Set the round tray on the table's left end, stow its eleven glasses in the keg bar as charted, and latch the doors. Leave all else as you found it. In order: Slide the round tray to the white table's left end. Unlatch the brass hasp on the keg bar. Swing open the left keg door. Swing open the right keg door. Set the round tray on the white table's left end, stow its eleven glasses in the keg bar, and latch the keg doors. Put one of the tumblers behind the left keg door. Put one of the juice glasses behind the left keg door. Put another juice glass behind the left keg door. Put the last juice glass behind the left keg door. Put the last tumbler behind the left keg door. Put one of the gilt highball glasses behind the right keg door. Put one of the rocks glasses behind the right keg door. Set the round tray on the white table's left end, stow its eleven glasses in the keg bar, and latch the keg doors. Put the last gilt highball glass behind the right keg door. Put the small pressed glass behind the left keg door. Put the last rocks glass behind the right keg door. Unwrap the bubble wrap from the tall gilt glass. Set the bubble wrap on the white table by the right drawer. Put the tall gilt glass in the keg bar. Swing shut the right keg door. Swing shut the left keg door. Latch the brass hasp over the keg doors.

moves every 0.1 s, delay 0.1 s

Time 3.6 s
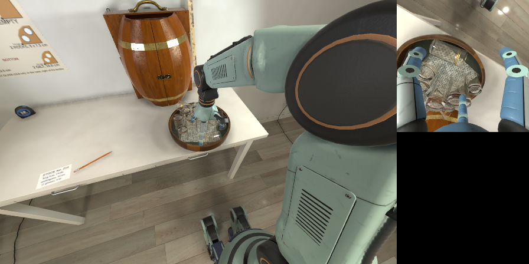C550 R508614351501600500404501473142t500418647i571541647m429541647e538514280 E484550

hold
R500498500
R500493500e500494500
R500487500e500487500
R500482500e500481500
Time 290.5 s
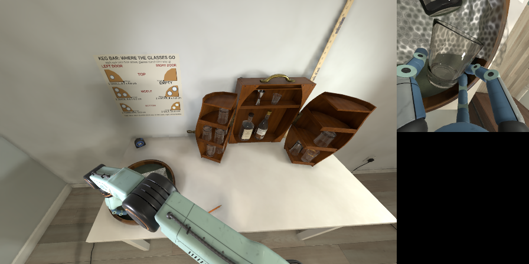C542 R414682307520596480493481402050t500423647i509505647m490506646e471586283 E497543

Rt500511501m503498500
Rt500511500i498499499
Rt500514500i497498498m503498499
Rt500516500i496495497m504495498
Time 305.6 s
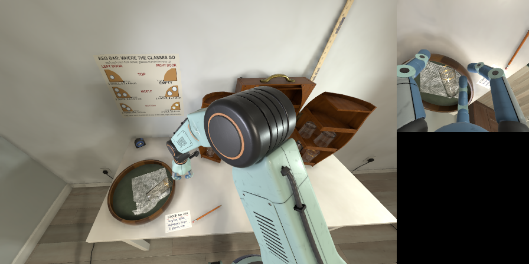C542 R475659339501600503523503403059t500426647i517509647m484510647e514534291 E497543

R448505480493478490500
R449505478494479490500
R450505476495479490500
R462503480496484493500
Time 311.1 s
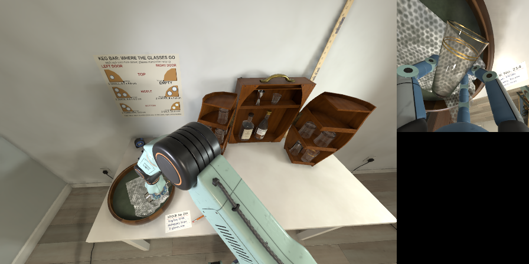C542 R447677328501600501560500420039t500445647i509509649m489510650e494551292 E497543

R481487511500509500500
R480492511500510500500
R480497511500510500500
R481503511500510500500
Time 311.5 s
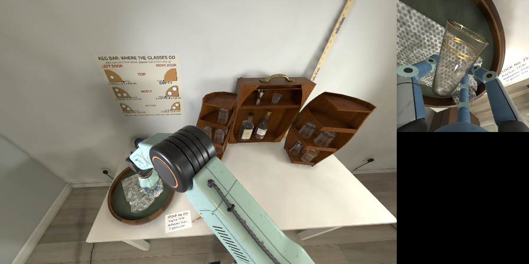C542 R439674332501600500548500412039t500445647i509509649m489510650e491555292 E497543

R481506512500510500500
R483508511500509500500
R483508510501508501500
R484509509501507501500
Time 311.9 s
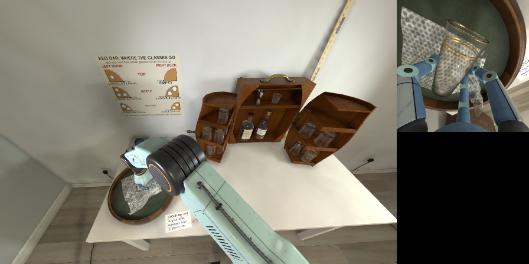C543 R431677337502600500536500407039t500445647i509509649m489510650e487564294 E497543

R487510508500507500500
R490511506500505500500
R493510504501503501500
R495509502501502501500
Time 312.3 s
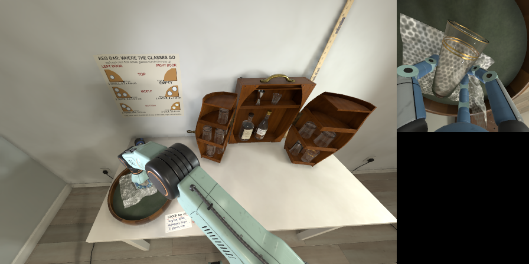C543 R427681340501600500528500404039t500445647i509509649m489510650e484572296 E497543

R497508501500502500500
R499505501500501500500
hold
hold
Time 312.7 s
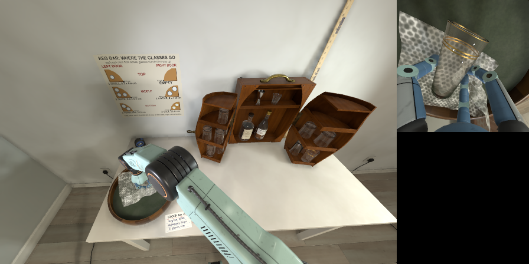C543 R426684340501600500527500404039t500445647i509509649m489510650e484574296 E497543

hold
Rt500487499i503502500m491498500
Rt500483497i504503500m490496499
Rt500480496i506503500m489494499
Rt500489498i503502501m491497499
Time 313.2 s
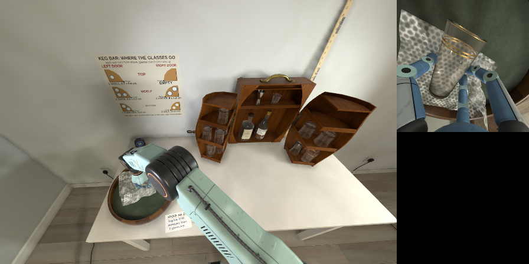C543 R426684340501600501527500404051t500432646i511510648m484506649e484574296 E497543

Rt500498502i500500501m493502499
Rt500504503i498499501m497508499
Rt500505502m502511498
Rt500504501m506506499
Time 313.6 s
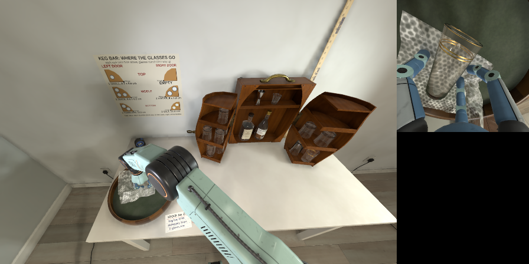C543 R426684340501600501527500404058t500427647i511510649m478509647e484574296 E497543

Rm506500499
Ri499499499m504496500
hold
Ri501499499
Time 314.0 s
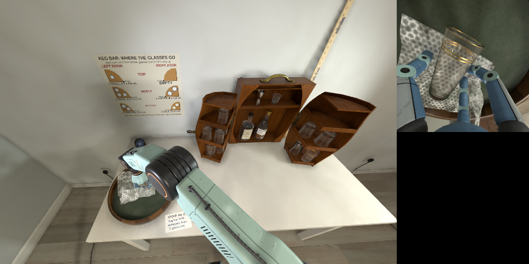C542 R426684340501600501527500404052t500430647i510510649m484510646e484574296 E497543

Ri503500499
hold
R500497500
R500487499
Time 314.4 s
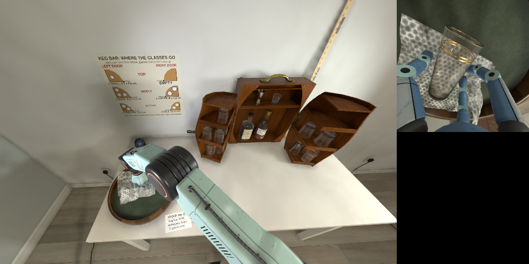C542 R426684340501600501527500404053t500430647i512509648m485509647e484574296 E497543

R500478498
R501476495501500500500
R502480492503499501500t500501500i501499500
R502487489506498502500i501499499
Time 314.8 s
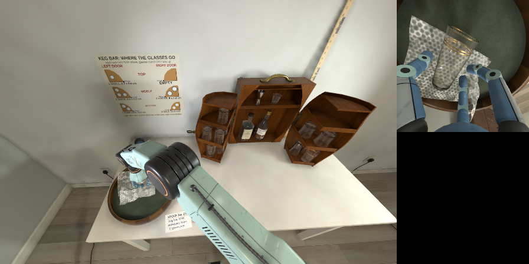C543 R426675339501600502527502404053t500430647i513510648m485509647e486565293 E497543

R502495488509498502500i501499499
R502502488512497503500i501500499
R500505486514496505500
R499506485514496505500i501500500
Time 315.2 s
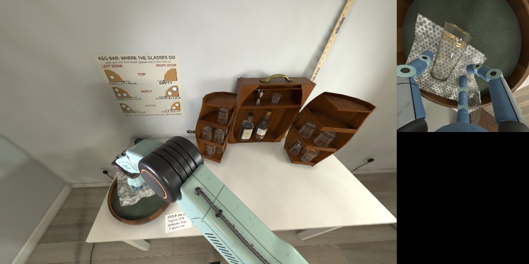C543 R427674334496598517530517406052t500431647i514508647m485509646e487556287 E497543

R499505486511496505500
R499503492
R500501498502499501500
hold
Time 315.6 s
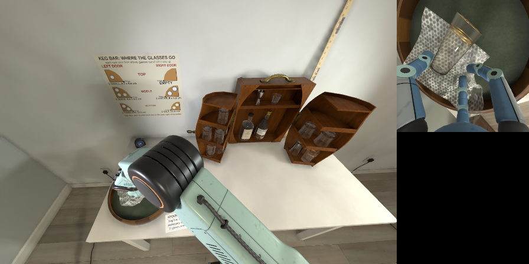C542 R426675330489595529533531411052t500431647i514508646m485508646e486553284 E497543

R500500500
hold
Rt500518501i496498500m505497500
Rt500523501
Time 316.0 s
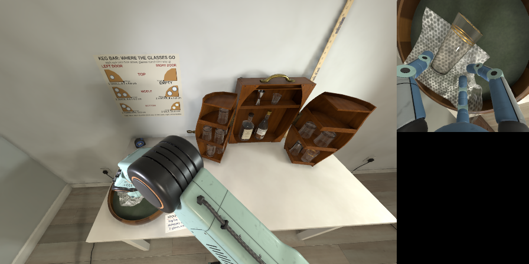C542 R426675330489595529533531411052t500432647i514508647m485508646e486553284 E497543

Rt500516502i496498500m504498500
Rt500511502
Rt500511502
Rt500513501
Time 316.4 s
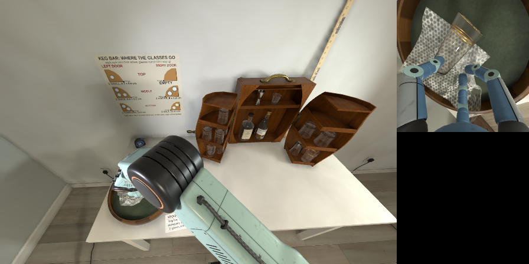C542 R426675330489595529533531411030t500455650i510506647m490506646e486553284 E497543

Rt500514500
Rt500514499
Rt500514499
Rt500514498
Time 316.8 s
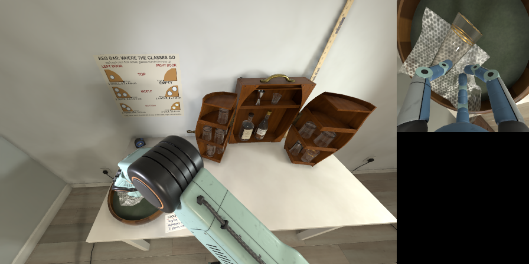C542 R426675330489595529533531411018t500473650i510506647m490506646e486553284 E497543

Rt500514497
Rt500511497
hold
R500503499500502500500
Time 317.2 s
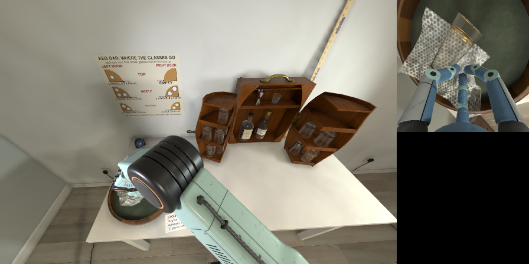C542 R426675330489595529533531411007t500489647i510506647m490506646e486553284 E497543

R499511496500506500500
R498518494500510500500
R498520494500510500500
R499519495500507500500
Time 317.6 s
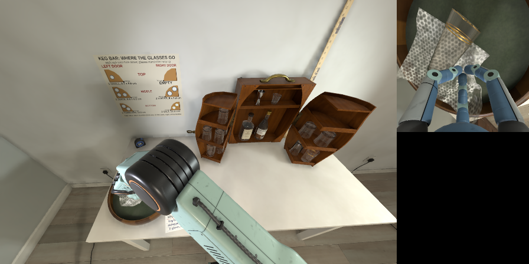C542 R426680328492595530524531408005t500490646i510506647m490505646e483557283 E497543

R500516498
R500514499500501500500
R500513500
R500511500
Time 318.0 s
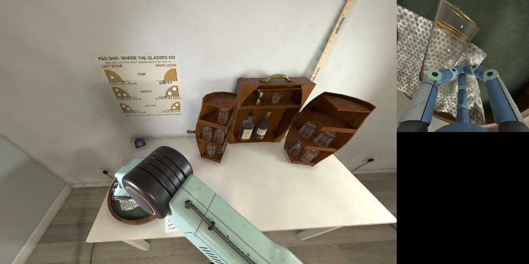C542 R426686327494595531520531407004t500490646i509503645m490504646e480561284 E497543

R501511500
R501510500
R501508501
hold
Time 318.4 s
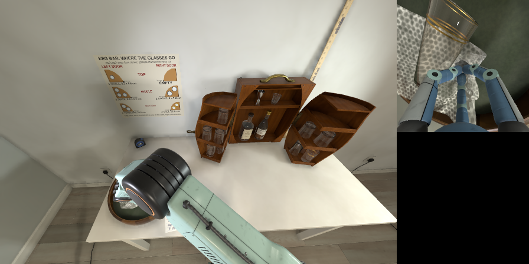C542 R425688327493595531520531407003t500490646i509502645m491502645e480562284 E497543

hold
R501507501
hold
Rt500493499
Rt500492499
Rt500481505
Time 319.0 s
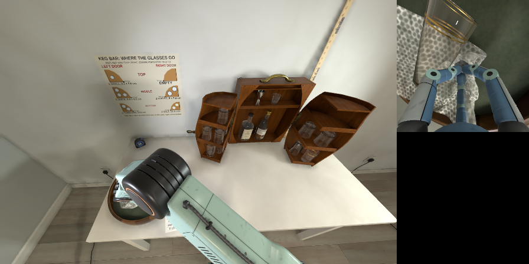C542 R425688327493595531520531407006t500486645i509502645m491501645e480562284 E497543

Rt500481505
Rt500481505
Rt500480503
Rt500480503
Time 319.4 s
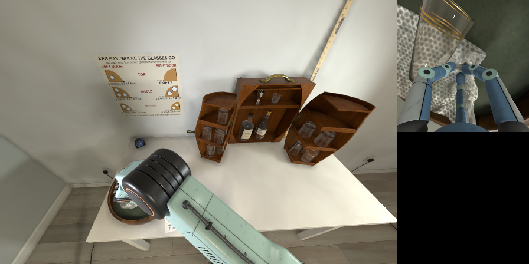C542 R426688327493595531520532407014t500474649i509500644m491500644e480562284 E497543

Rt500480502
Rt500480502
Rt500480502
Rt500480502
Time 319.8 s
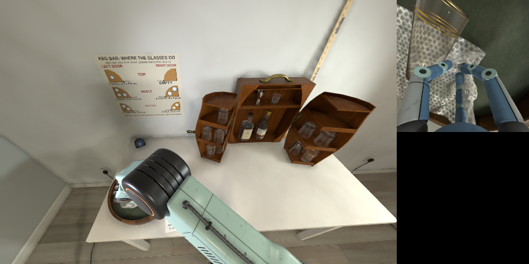C542 R426688327493595531520532407018t500467649i509498644m490498644e480563284 E497543

Rt500480501
Rt500480501
Rt500480501
Rt500480501
hold
